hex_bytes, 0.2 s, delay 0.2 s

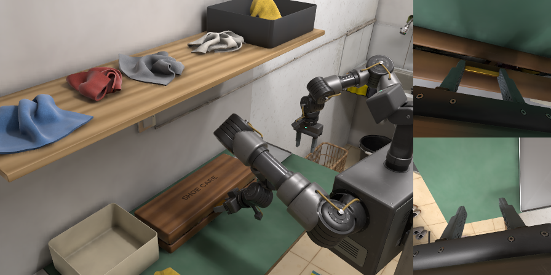R 427 898 1413, 0 100 0, -75 -1 66, 60. L 62 992 1142, -57 65 50, -66 0 -75, 60. Base. Camera 1060, 0 52 86, 100 0 0

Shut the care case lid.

80080080080080080074E8207FF8158007F4800829800800800
